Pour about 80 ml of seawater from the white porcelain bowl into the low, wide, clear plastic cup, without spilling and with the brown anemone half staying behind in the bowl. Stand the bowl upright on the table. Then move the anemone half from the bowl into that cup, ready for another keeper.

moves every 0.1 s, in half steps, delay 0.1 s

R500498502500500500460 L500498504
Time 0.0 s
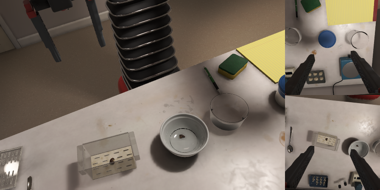C549 R460567345500600500593500537080e441504390 L606567375500600500593500537080e593502422

R502500500500496500500
R506506497500490500500
R513516489498480500500e517518486 Le498498498
R520528482498468500500e524528480
R528542477498454500500e534542477 Le499496494
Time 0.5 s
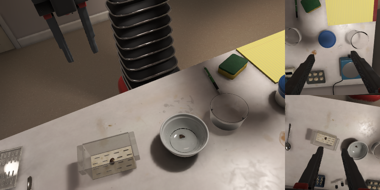C549 R460568344500600500591500542040e442505389 L606567375500600500593500537080e593502422

R537554471496442502500e538536478 Le499498492
R543560472494436501500
R544564476490432501500e537538489
R544564482488432503500e534548497 Le499498494
R546562486486430503500
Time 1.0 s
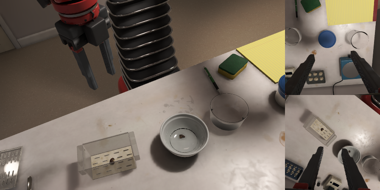C549 R469582337500600497561502579040e450513385 L606567375500600500593500537080e592502422

R539552490488442503500e527542509 Le498496496
R528534497490458503500e521544510 Le498496498
R522520496490472501500e527564511 Le498496498
R514514499492480501500e539578514
R512518501494482501500e549578513
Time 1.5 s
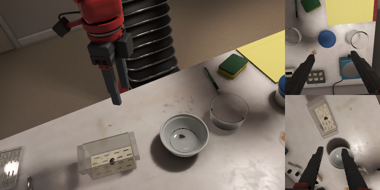C549 R477591334501599489528510595040e456524387 L606567375500600500593500537080e593502423

R510520505496484502500e549566511
R510520505496482502500e545552510
R516524504494476503500e559554516
R522532504489464505500e578564525
R531544509487456507500e591570537
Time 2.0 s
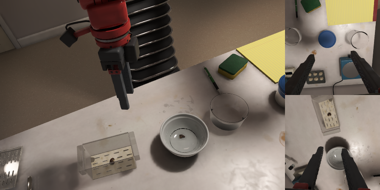C549 R480596334502599485513514598040e466538391 L606567375500600500593500537080e592501422

R537552516483448510500e600572552
R538556518479442514500e603572562
R538560522474438516500e604580570
R538562528474438520500e593586573 Le498498498
R535560531472440521500e581586582 Le498498498
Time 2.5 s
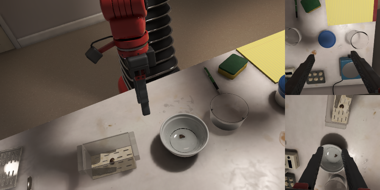C549 R487607337503596474475526593040e487554402 L607567375500600500593500537080e593501422

R535554533470440523500e568580591
R531554537467442525500e549584597
R528552539465444527500e537582602
R525544536467452527500e525572599
R521536532472460523500
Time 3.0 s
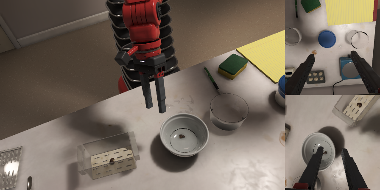C549 R495621346505588452429536560040e501572423 L607567375500600500593500537080e592501422

R516526526478472518500
R512520519485480513500
R505508509491490507500
hold
hold
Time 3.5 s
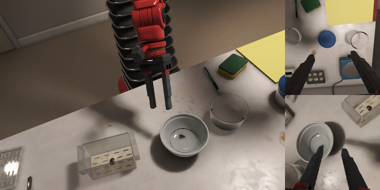C549 R497627350505582442416534542040e503581437 L607567375500600500593500537080e592501422

R500498502
hold
R500502500
R499510492
R500524482
R501540468
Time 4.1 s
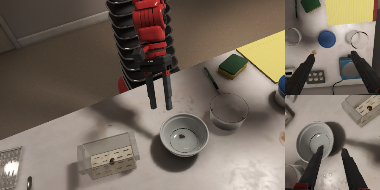C549 R498628350504581442416534542040e503582437 L607567375500600500593500537080e592501422

R504552462
R502554460
R501546466
R500534476
R501522486
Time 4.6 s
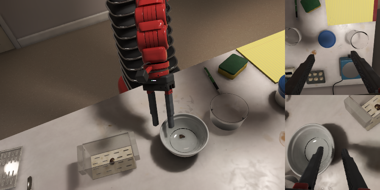C549 R498638341504582442416533542040e499587431 L607568375500600500593500537080e592501422

hold
hold
hold
R500498500500498500460
hold
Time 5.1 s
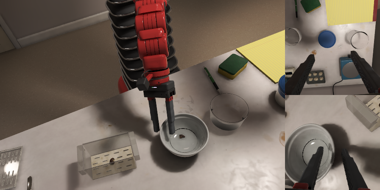C549 R498641339504581442416534542040e497588429 L606567375500600500593500537080e592501422

hold
hold
hold
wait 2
R500498504498500500500
hold
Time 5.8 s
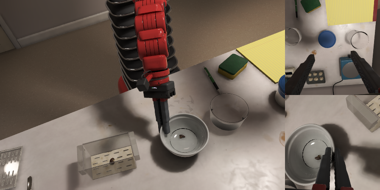C549 R498641339505582442416534541007e497588429 L606567375500600500593500537080e592501422

hold
hold
R500492502
R500484502
R498470500500500500500
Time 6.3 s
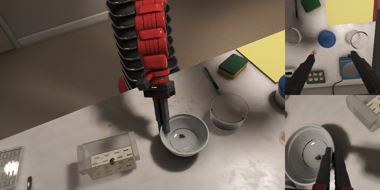C549 R498641340505581442416534541007e497589429 L607567375500600500593500537080e592501422

R498454498e511476493
R498440500e515468493
R498430502
R500432502
R500442500
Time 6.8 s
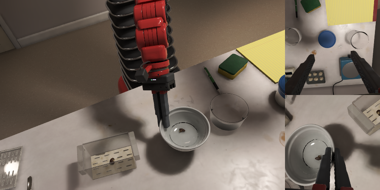C549 R498634340504582442415534541007e500583429 L607568375500600500593500537080e592501422

R498458500
R498470500
hold
hold
hold
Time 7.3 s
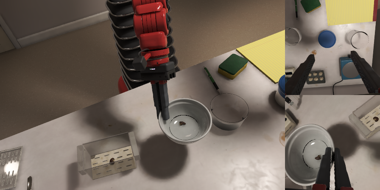C549 R498624339504582443415533542007e502580427 L606568375500600500593500537080e592501422

hold
hold
R498492504
R498490504
hold
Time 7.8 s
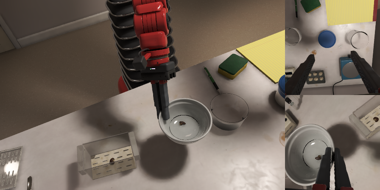C549 R498624339504582442415533542007e502580427 L607568375500600500593500537080e592501422

R500494502498500498500
hold
hold
hold
R504494504498498498500
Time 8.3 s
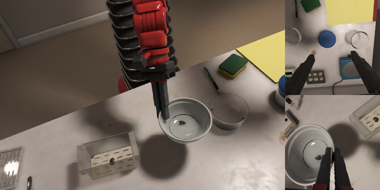C549 R498624340504581442415534541007e502579427 L607568375500600500593500537080e592501422

R512494505498496498500
R527494509498490500500
R541494510496486502500
R557494513495480506500
R567494514495476506500
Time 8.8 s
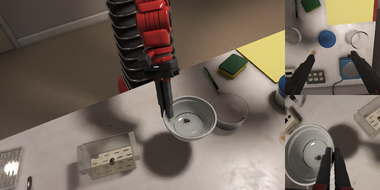C549 R502623340506581442413533537007e503580429 L606567375500600500593500537080e592501422

R573492517495474506500e525492514
R573492517494474503500
R567492516494476503500
R557492515494480503500
R539494510496486502500
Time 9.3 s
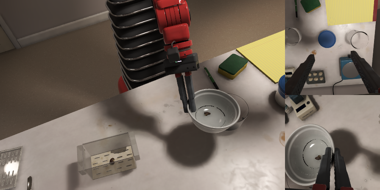C549 R517623343512580441407529521007e508579433 L607568375500600500593500537080e592501422

R526494506498492500500
R512494503
R504494502498498498500
hold
hold
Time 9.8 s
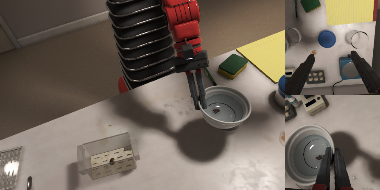C549 R524623344515579441405527512007e510579434 L607568375500600500593500537080e592501422

hold
R500494502500500498500
hold
hold
hold
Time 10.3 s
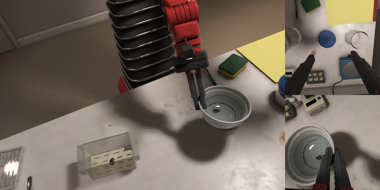C549 R524623344516579441405527512007e510579434 L607568375500600500593500537080e592501422

hold
hold
hold
hold
hold
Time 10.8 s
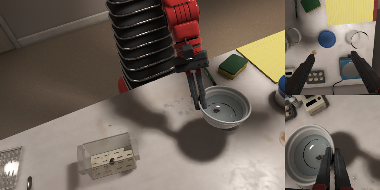C549 R524623344516579441405527512007e510579434 L607568375500600500593500537080e592501422

hold
hold
hold
hold
hold
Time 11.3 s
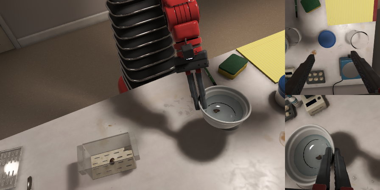C549 R524623344516579441405527512007e510579434 L607568375500600500593500537080e592501422

hold
hold
hold
hold
hold
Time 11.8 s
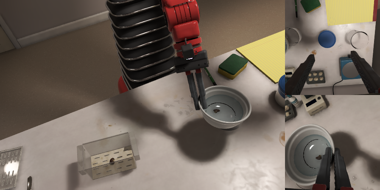C549 R524623344516579441405528512007e510579434 L607568375500600500593500537080e592501422

hold
hold
hold
hold
hold
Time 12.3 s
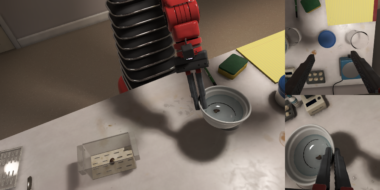C549 R524623344516579441405527512007e510579434 L607568375500600500593500537080e592501422

hold
hold
hold
hold
hold
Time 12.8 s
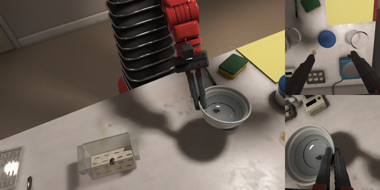C549 R524623344516579441405528512007e510579434 L607568375500600500593500537080e592501422

hold
hold
hold
hold
hold
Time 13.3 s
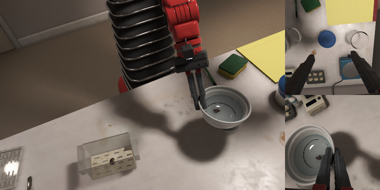C549 R524623344516579441405527512007e510579434 L607568375500600500593500537080e592501422

hold
hold
hold
R500494504498500500500
R500492504496500502500
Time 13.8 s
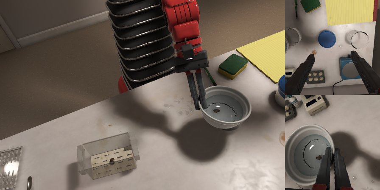C549 R524623344516579441405528512007e510579434 L607568375500600500593500537080e592501422

R503492506493500505500
R505490509491500507500
R507490509491500509500
R505490509489500509500
R505490509491500507500
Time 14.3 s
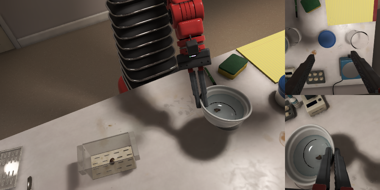C549 R525622345511577438403523511007e511580437 L607568375500600500593500537080e592501422

R503492508491500505500
R503490506491500507500
R500490504489500509500
R502488504489500511500
R500486504487500513500
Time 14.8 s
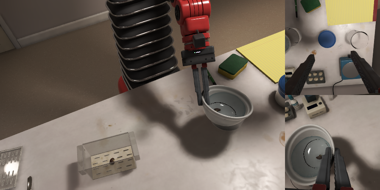C549 R526621346505573432402516510007e513582441 L607568375500600500593500537080e592501422

R502484504485498515500
R502484504485498515500
R503484506485500515500
R503486506485500515500
R503486506485500515500
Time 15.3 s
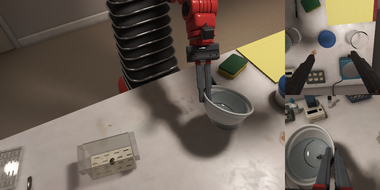C549 R527619347497566425400505508007e515585445 L607568375500600500593500537080e592501422

R503488508485498515500
R503488508485500515500
R503488508485500515500
R505488507487500513500
R503488506489498511500
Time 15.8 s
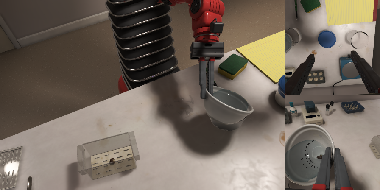C549 R528617348489556418401493509007e515590449 L607568375500600500593500537080e592501422

hold
R500492504496500502500
hold
hold
hold
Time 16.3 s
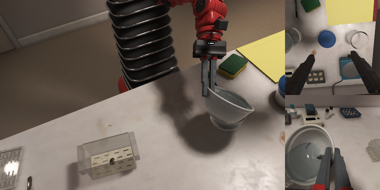C549 R529616349486551415401488509007e515592450 L607568375500600500593500537080e592501422

hold
hold
hold
hold
R498496502498500500500
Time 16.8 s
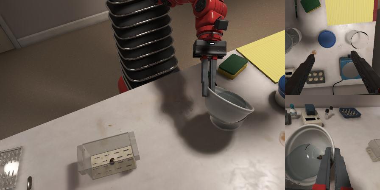C549 R529616349486551415401488509007e515592450 L607568375500600500593500537080e592501422

hold
hold
hold
R498496502500500498500
R496498500503500492500
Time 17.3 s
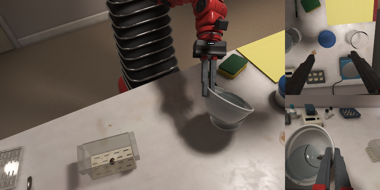C549 R529616349486551415401487509007e515592450 L607568375500600500593500537080e592501422

R494500497507500489500e505482490
R492502495512500483500
R492504495516500479500
R490508495518500478500
R490510495520502476500
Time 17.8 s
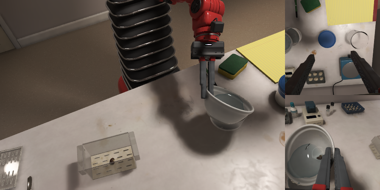C549 R528617348491558419400495508007e516588449 L607568375500600500593500537080e592501422

R492510497520500476500
R492510497520500476500
R494510499518500476500
R496508500518502478500
R498506500516502479500
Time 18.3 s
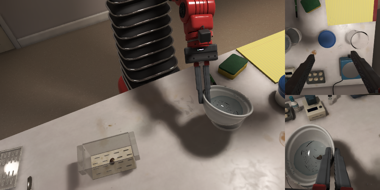C549 R526620347501570428401510508007e514583443 L607568375500600500593500537080e592501422

R498504500514500483500
R498502502507500489500
hold
hold
hold
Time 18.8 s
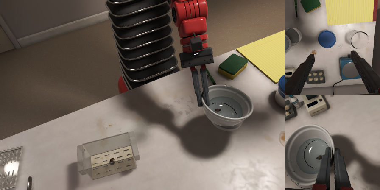C549 R526622346510576436403521510007e512580439 L607568375500600500593500537080e592501422

R498494502500500498500
hold
hold
hold
R492496501500502496500
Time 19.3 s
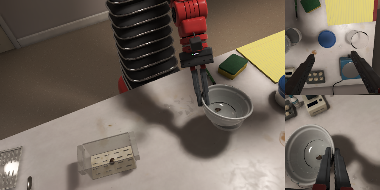C549 R526622346510577436403521510007e512580439 L607568375500600500593500537080e592501422

R484496498501504494500
R468498495503510492500
R453498489505514490500
R439500486507520489500
R429500483507522487500
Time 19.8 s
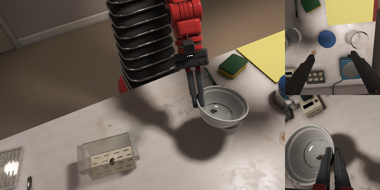C549 R522623346510578438404524516007e511580437 L607568375500600500593500537080e592501422

R425502483507524487500e473496467
R425504483507524485500e471494467
R427516485507522487500e467502467
R433530486507522487500e465510471
R447546491505516490500
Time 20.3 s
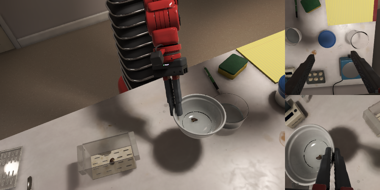C549 R506624341507581441411532534007e504580430 L607568375500600500593500537080e592501422

R464554495503512492500
R482546500
R494534501
R500526504
R500528504
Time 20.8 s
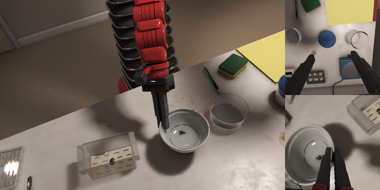C549 R498635339505582443416534542007e499585428 L606567375500600500593500537080e592501422

R500524504
R500518502
hold
hold
R500496502
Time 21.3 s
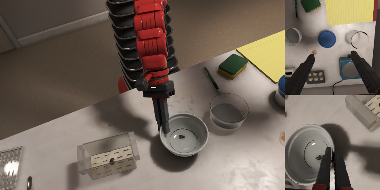C549 R498641339505582443416535542007e497588429 L606567375500600500593500537080e592501422

hold
hold
R500498502500500500528
hold
hold
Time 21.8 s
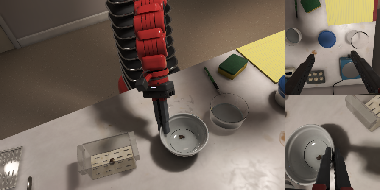C549 R498641339505582443416535542007e497588429 L606567375500600500593500537080e592501422

hold
hold
hold
R497492506
R497480512
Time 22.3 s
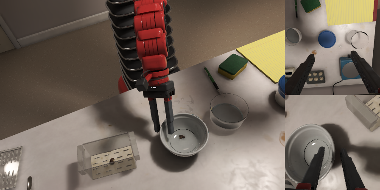C549 R498641339505582443416535542035e497588429 L607568375500600500593500537080e592501422

R498464522500502498500
R497446532502504496500
R501446532509510493500e524462506
R508460523515518489500
R514478505521526486486
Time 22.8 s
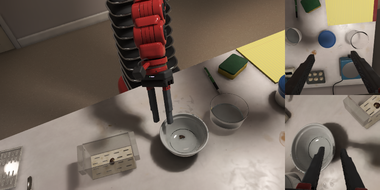C549 R498633344506583444418536544035e500584432 L607567375500600500593500537080e592501422

R516488498524530484500
R515490493524532484500
R515492493523532486500
R517492492523532486500
R515494491523534486500
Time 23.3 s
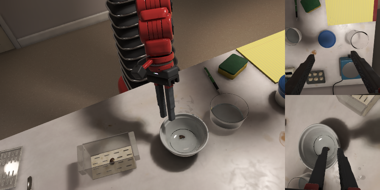C549 R502630344505590457434535567021e502577423 L607568375500600500593500537080e592501422

R517494492521534486500
R515492491521534488500
R517494492521532490500
R515492491523534490500
R517494490521534492500
